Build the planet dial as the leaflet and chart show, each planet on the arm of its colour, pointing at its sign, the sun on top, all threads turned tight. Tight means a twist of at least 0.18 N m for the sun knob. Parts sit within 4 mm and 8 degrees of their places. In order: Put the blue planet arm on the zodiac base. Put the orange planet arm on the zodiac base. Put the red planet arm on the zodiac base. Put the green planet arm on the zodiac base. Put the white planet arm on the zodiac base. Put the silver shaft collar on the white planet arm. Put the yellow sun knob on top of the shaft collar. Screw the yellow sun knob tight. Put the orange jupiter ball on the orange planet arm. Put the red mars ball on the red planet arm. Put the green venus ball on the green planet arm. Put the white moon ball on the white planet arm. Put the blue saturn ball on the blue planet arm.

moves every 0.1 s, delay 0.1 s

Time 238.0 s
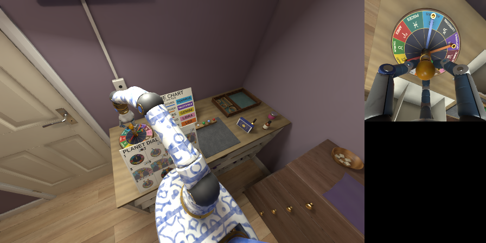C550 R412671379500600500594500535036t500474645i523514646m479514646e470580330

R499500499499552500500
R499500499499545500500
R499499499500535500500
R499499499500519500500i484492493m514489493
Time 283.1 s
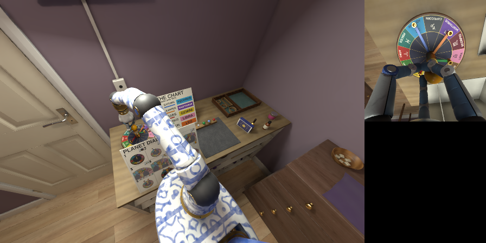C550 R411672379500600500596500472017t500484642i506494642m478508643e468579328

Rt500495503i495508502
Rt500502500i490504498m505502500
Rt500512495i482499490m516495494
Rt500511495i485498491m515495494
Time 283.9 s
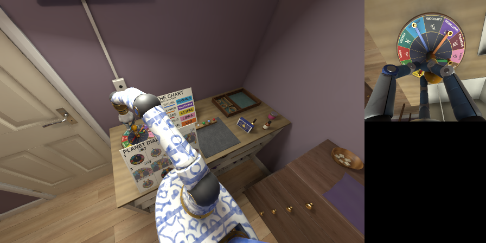C550 R411672379500600500596500472022t500479644i507495642m476511645e468579328

Ri522523503m495506502
Ri512517500m498502500
Ri500503500
R500500500500494500500i495497500m501499500
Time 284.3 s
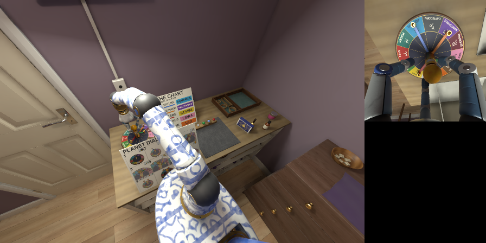C550 R412672379500600500596500472058t500466646i536522646m470518647e468579328

R500500500500483500500i494494500
R500500500500470500500i496496500
R501499500500459500500
R501499501500453500500e509503509
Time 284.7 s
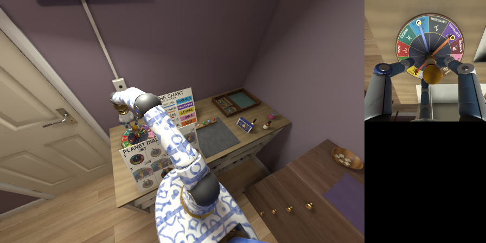C550 R412672379500600500600500496053t500466646i530517646m469516647e468579329

R501499501501450500500m504502499
R501500502501450501500m506502499
R502500503500450501500
R502499504500449500500m511505498
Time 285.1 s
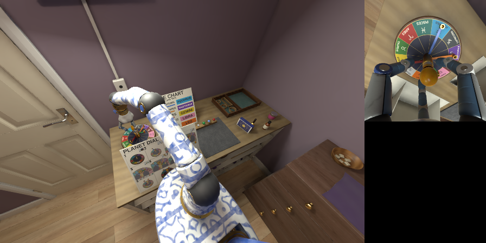C550 R411672378500600500573500568056t500466646i529517646m461510647e472581333

R500499505501449500500m514506498
R499499503501449501500m517505497e508506509
R498499501500449501500m517503497
R499499500500453500500t500505500i496498500m502502499
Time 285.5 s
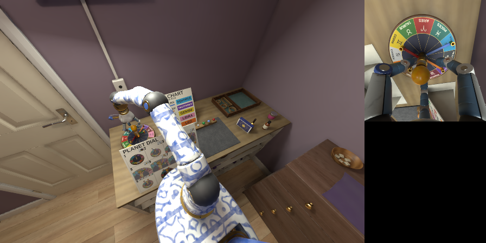C550 R412672379500600500518500598054t500466646i529517646m467518647e474582335

R500500499500462500500m495501501
R500500500500473500500t500505500i496498500m492500501
R501500501500487500500t500499500i496498500m495500501
Ri496498500
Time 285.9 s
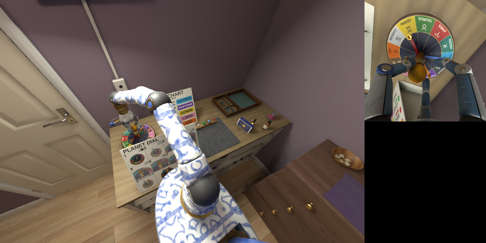C550 R411672379500600500460500592049t500468647i525514646m468519646e476584337

Ri496498500
R502500501500506500500i496498500
R502500501500517500500i496498500
R501500501500530500500i496498500
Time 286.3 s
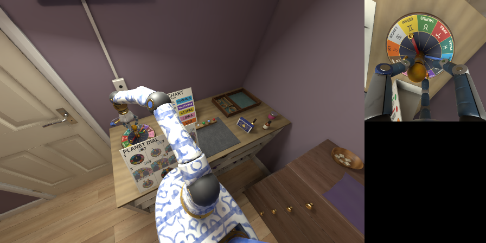C550 R412672379500600500465500594048t500466647i521512646m467519647e476583337

R500500500500541500500i496498500e496497496
R499499499500548499500i496497500
R500500500500550499500i496497500
R500500500500550500500i496497500
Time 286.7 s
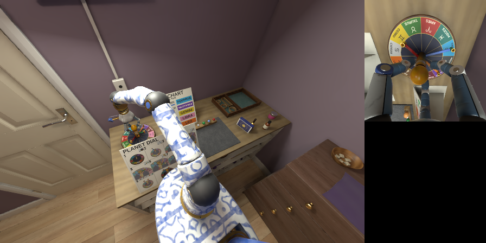C550 R412672379500600500516500599045t500467647i517510647m466520647e474582335

R500500499500550500500i496498500m500498500
R499499498499549500500i496498500m500497500
R498499498500549500500i496498500m500497500e495497495
R499500499500550500500t500502499i498499499m502496499
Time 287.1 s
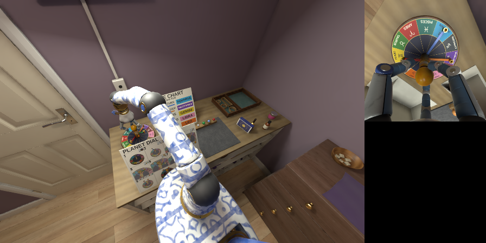C550 R412672379500600500578500563045t500467647i513507647m463524647e471580332

R500500499500550500500t500508497i490495494m511491497
R500500499499546499500t500515495i481491488m520487494
R500500499499539499500t500518493i474489482m525484490
R500499498500527500500i474492484m522487491
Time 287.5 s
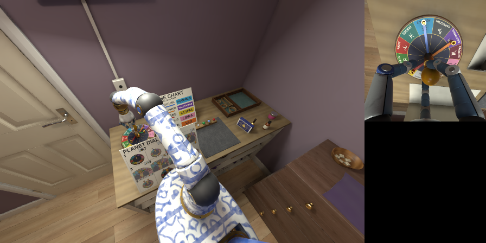C550 R412672379500600500599500490032t500479643i514500645m469518646e468580329

R500498498500513500500t500509497i475495486m522487491
Rt500505499i481499492m516493494
R502499500t500499502i488504498m505500500
Rt500493504i496508502m496507503
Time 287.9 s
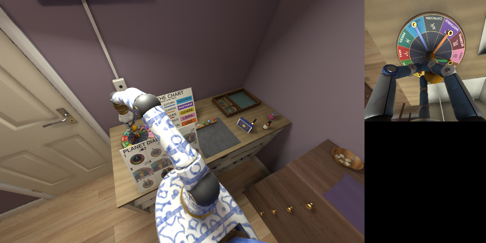C550 R411672379500600500596500472016t500485641i506494641m478508642e468579328

Rt500492503i498509502m495508503
Rt500494502
Rt500504498i490504496m507499498
Rt500505499i495501498m508497498
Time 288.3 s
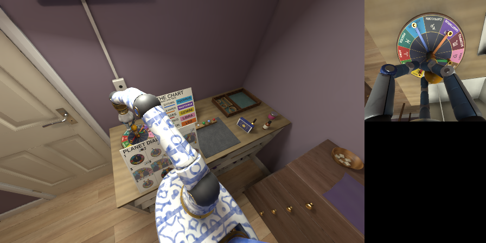C550 R411672379500600500596500472026t500477645i507495643m473515645e468580328

Rt500498500i507508502m503499499
Rt500488502i520516504m499502501
Rt500487503i524519505m497504502
Rt500491502i524520504m496504502
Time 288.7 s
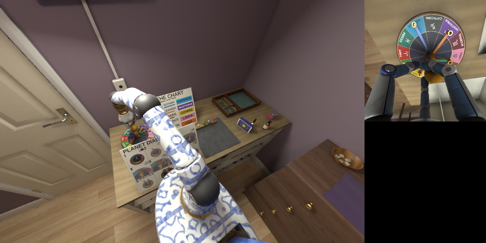C550 R411672379500600500596500472028t500476645i511496642m474514645e468580328

Ri517518502m498502501
Ri506512500
Ri497504500
R500500500500494500500i494499500
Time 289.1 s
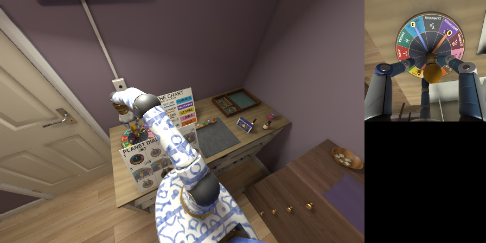C550 R412672379500600500596500472055t500467647i535518646m471517647e468579328

R500500500500482500500
R501500500501469500500
R501499500501458501500
R501499501500452501500e509502509
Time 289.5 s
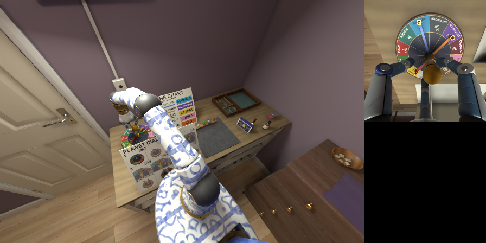C550 R412672379500600500600500504052t500467647i529517646m469516647e469579329

R501499502500450500500m504502499
R501500502501450500500m506502499
R501500503501450501500m510505499
R501499504500449501500m514506498e509506510
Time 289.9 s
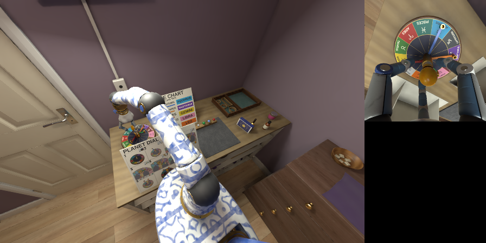C550 R412672378500600500578500562056t500467647i529517646m461512647e471580332

R500499504500449500500m517506498e509507510
R499499502501449500500m518503497
R498500499500449501500m514499497
R499500499500454501500t500506500i496497501m499499500
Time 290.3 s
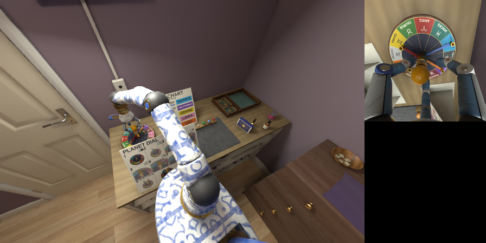C550 R412672379501600500507500600051t500467647i529517646m473521646e475583336

R500500501500462500500i496497500m493498501
R500500500500475500500t500503500i496497500
R501500501500489500500t500500499i495497499
R503500502500497500500i495497500
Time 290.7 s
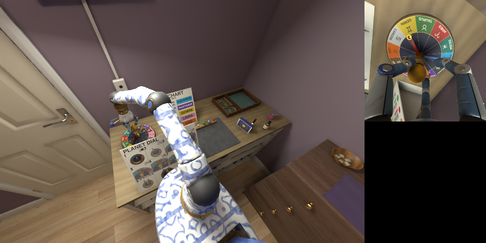C550 R411672379500600500462500592048t500469647i526515647m470518647e476584337

hold
R502500501500507500500i496498500
R502500501500519499500t500501500i496498500
R501499501500532499500i495498500
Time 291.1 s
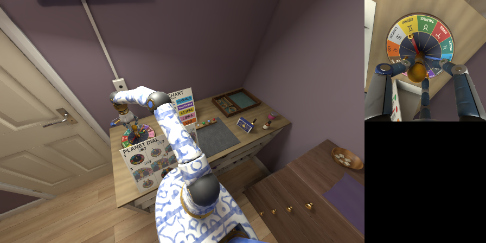C550 R412672379500600500462500593047t500467647i521512647m468518647e476584337

R500499500500542500500i496498500e495497496
R500500500500548500500i496497500
R500500500500550500500i496497500
R499500499500549500500i496497500
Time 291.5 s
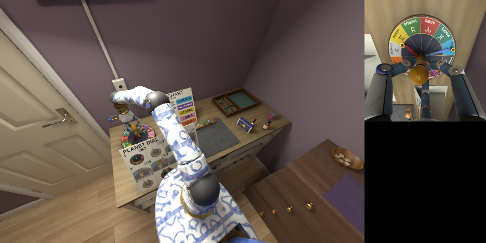C550 R412672379500600500518500598043t500468647i516509647m468520647e474582335

R499500498499549500500i495497500m500497500
R499499498499550500500i495497500m499496500e494498495
R499499499500550499500i495497500m499495499
R499500499500550499500t500504499i496498498m504493499
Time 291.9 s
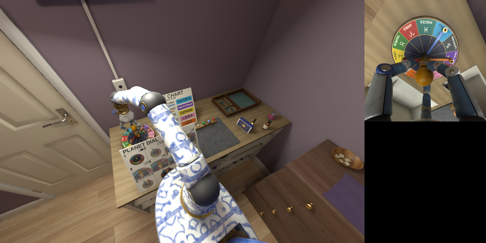C550 R412672379500600500579500562044t500468647i512506647m464526648e472580332

R499500498500550500500t500510497i487495492m514489496
R499500498500546500500t500517494i479491486m523485493
R500500498499538500500t500517493i473490482m527484490
R499499498499526500500m523485490
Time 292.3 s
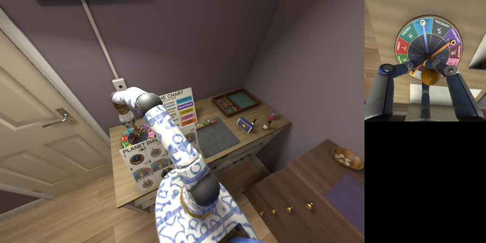C551 R412672379500600500599500488029t500481643i512498645m469518646e468579328

Rt500508497i475496486m523487490
Rt500502501i483501494m512495496
Rt500496503i491505499m501504501
Rt500493504i495507502m496507503
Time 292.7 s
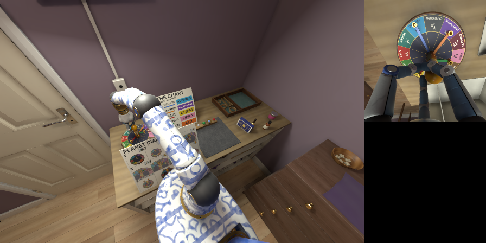C550 R411672379500600500596500472016t500484642i507494643m478508643e467579328

R503500499500500499500t500495502i494507501m498506502
R503500499t500498501
Rt500507497i486502494m511498497
R502500499500499500500t500506498i491499495m510498497
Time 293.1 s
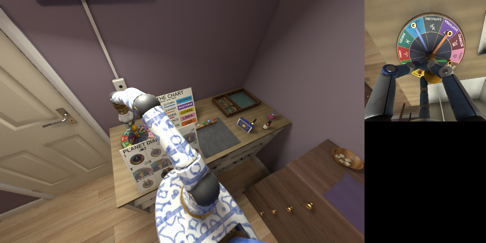C550 R411672379500600500596500472023t500479645i506494644m474511645e467579328

Rt500497500i505507500m504501499
Rt500488502i521516503m498505501
Rt500485502i525519503m496506502
Ri525521503m495507502
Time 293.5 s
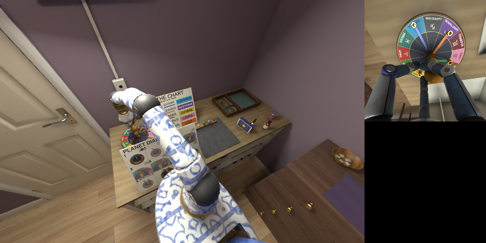C550 R411672379500600500596500472025t500477645i510495643m475511645e467579328

Rt500495501i518518501
Ri505512500
Ri497503500m499500500
R500500500500493500500m500499500
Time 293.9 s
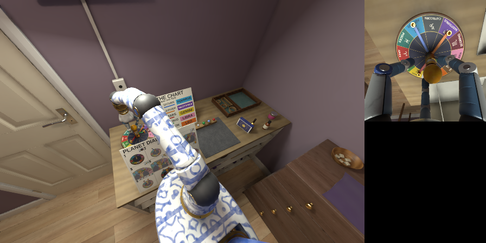C550 R412672379500600500596500472056t500466647i534519646m471518647e467579328

R500500500500482500500i496497501e505501505
R501500500500469500500
R501499500500458500500i499499500m501500500
R501499500500452501500
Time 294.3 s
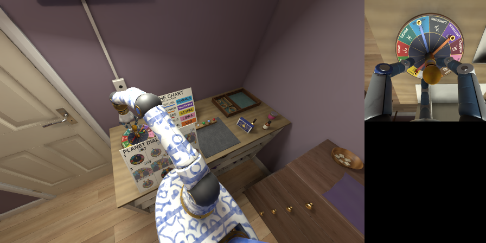C550 R412672379500600500600500505053t500466647i530517647m468515647e469580330

R501499501501450501500m505502500
R502500503501450501500m506502499
R501500503501450500500m510505499e509505510
R501500504500450500500m514506498
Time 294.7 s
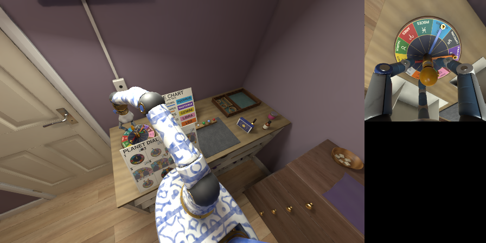C550 R412672378500600500572500569056t500466647i529517646m461512647e472581333

R500499504500449501500m517506498
R498499502500449501500m518504497
R498500500501449500500m515499497
R499500499501454500500t500505500i496498500m499498499
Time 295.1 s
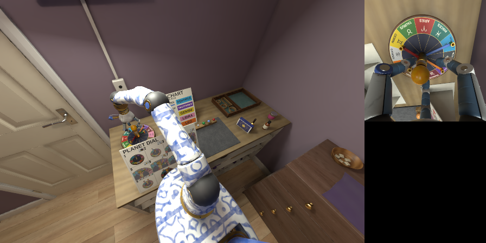C550 R412672379500600500516500599053t500466647i529517646m471521647e475582335

R500499500500462500500m493498501
R501499500499475500500t500505500i496498500
R501500501500488500500t500500499i496498501m495500501
Rt500500499i496498500
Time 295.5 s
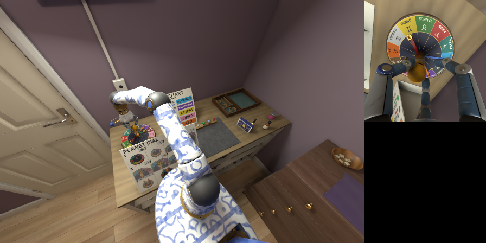C550 R411672378500600500462500592048t500469647i526515646m470518646e476584337

R503500502i496497500
R503500501500507500500t500501500i495497500
R502500501500519500500t500501500i495497500
R501500501500532500500i495497500e498499498
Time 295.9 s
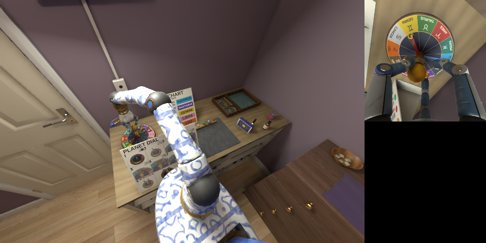C550 R412672379500600500462500592047t500467647i521512647m468518647e476583337

R500499501500542500500i495497500
R500499500499548500500i495497500
R500500499499550499500i495497500
R500501499499550499500i495497500
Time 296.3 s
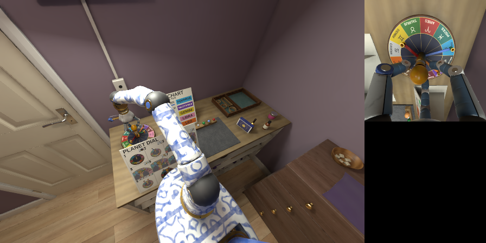C550 R412672379500600500518500598043t500468647i515509647m467520647e475582335

R499500499500550500500i495497500m500497500
R499499498500550500500i495497500m500497500e495496494
R499499498500550500500m500496499
R499500498500550499500t500506498i492497495m508492497
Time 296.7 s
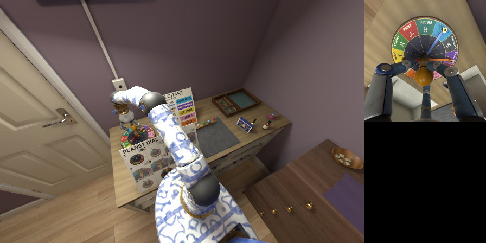C550 R412672379500600500584500554044t500468647i512505648m464525648e471580332

R499500498499550499500t500513496i483492489m517486495
R499500498499545500500t500519493i475489482m526483491
R499499498500538500500t500515493i473490481m526483490
R499498498500526500500t500511496i473493484m525484490
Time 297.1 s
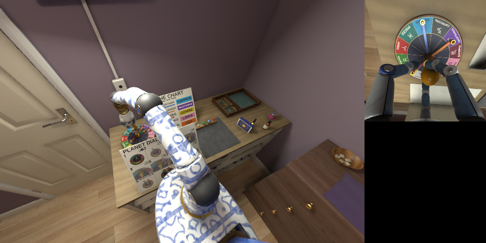C551 R412672379500600499600500495030t500480643i512498645m468519646e469580329

R500498499500512499500t500505499i480499491m519489493
Rt500499502i488503497m506500499
R503499500t500493504i494507502m496507503
R503500500500499500500t500494503
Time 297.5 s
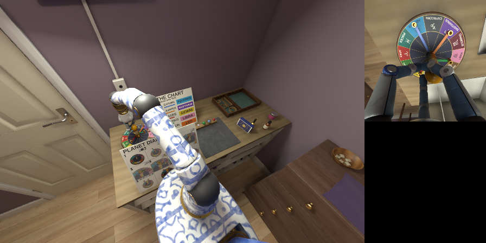C550 R411672379500600500596500472016t500483643i506494643m479507643e467579328

hold
Rt500506498i487502495m508500498
Rt500514494i479497488m518494493
Rt500516492i476495484m522492490
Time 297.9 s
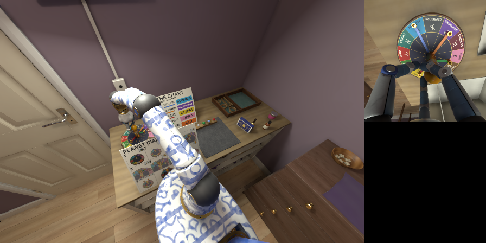C550 R411672379500600500596500472020t500481644i504493643m475510645e467579328

Rt500511495i481498489m518494493
Rt500507497i486499492m513497496
Rt500499499i498507498m504502499
Rt500488502i517518504m494507503
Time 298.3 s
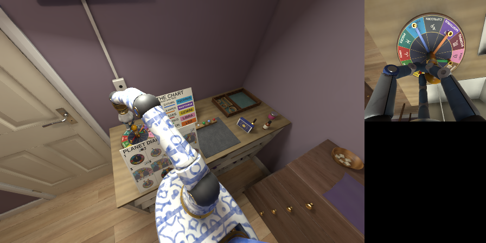C550 R411672379500600500596500472014t500483644i502493643m480504643e467579328

Rt500483502i526524504m490510503
Ri529526505m489511504
Rt500493501i526525503m494509502
Ri517520501m498504501
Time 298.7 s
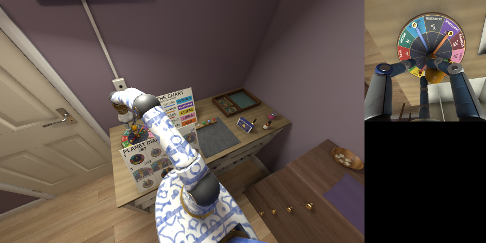C550 R412672379500600500596500472048t500466646i527512646m471514646e467579328

Ri504506500m501501500
Rt500501500i496497500
Ri493494500
Ri494495500
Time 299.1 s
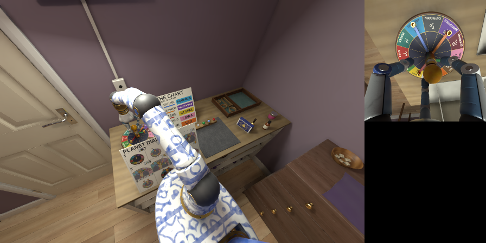C550 R412672379500600500596500472058t500465646i535522646m471517647e467579328

Ri496497500
R500499500500496500500
R500499500500486500500
R500500500500473500500e506501506
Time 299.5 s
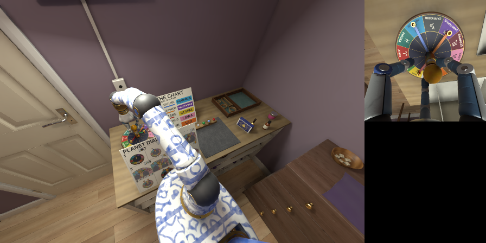C550 R412672379500600500597500474052t500466646i529517646m471517647e467579328

R501500500500461500500
R501500501500454501500
R501500501501450501500
R501499502501449501500
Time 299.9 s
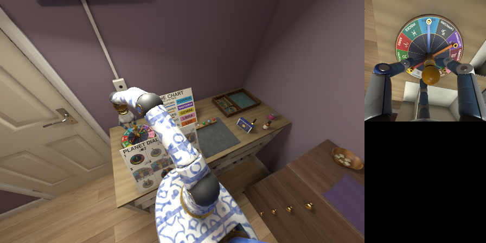C550 R411672378500600499594500534054t500466646i529517646m465513647e471580331

R502499503501450500500m507504499
R502500504500450500500m511505499e509507510
R500500504500449501500m515506498e509507510
R499499503500449501500m517505498e508506509
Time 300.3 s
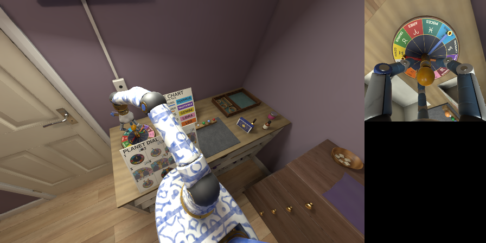C550 R412672379501600500548500588057t500466646i529517646m460514647e474582335

R498499500501449500500m517502497
R499500499500452500500t500503500i497498500m503501499
R500500499500460500500t500504500i496498500m495500500
R500499500500470501500t500504500i496498500
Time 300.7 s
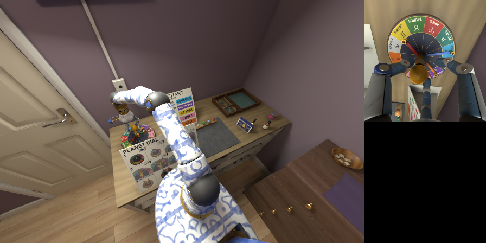C550 R412672379501600500486500599050t500467646i528517646m475519646e475583336

R500499500500484500500t500499500i496498500m495500501
R502500501i496497500
R502500502500500500500i496497500
R501500501500504500500i496497500
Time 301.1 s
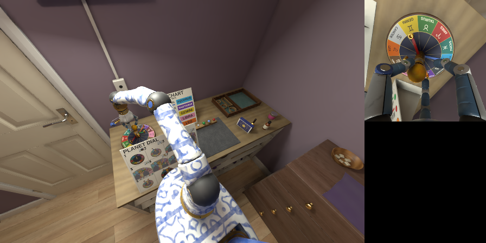C550 R412672378500600500459500591050t500466647i523514646m467519647e476584337

R501500501500515500500t500501500i496498500
R501500501500528500500i496498500
R500500500500539500500i496498500e497497496
R500500499500546500500i496498500
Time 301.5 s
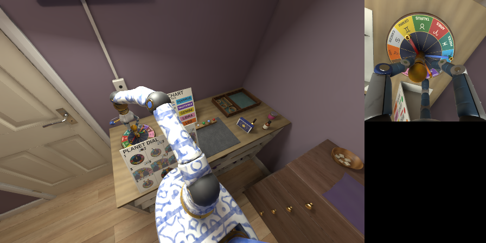C550 R412672379500600500479500598047t500466647i519511646m467519647e476583336

R500500500500549499500i496498500
R500499499499550500500i496498500
R499500499499550500500i496497500
R499500499500550500500i496497500m500497499
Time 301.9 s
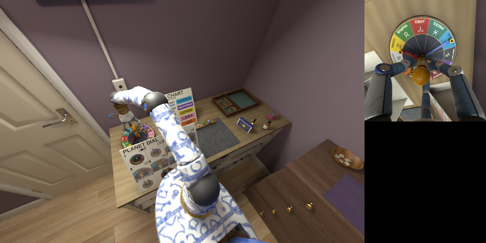C550 R412672379500600500555500584045t500466647i514508647m466524647e472581333

R499499499500550499500i496497500m500496499e494497493
R498499498500550500500i498499500m499496499
R499500499500550500500t500505499i494498497m506493499
R500500499499547500500t500512496i485494491m515489496
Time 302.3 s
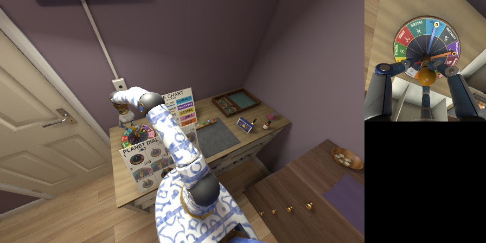C550 R412672379500600500594500534046t500466647i514506648m462524647e470580331

R500500498499540499500t500518494i476490485m523486493
R500499498500530499500t500516494i473490483m524486491
R499499498500516500500t500512495i472492483m524487490
R501498499t500507498i477497489m520490492
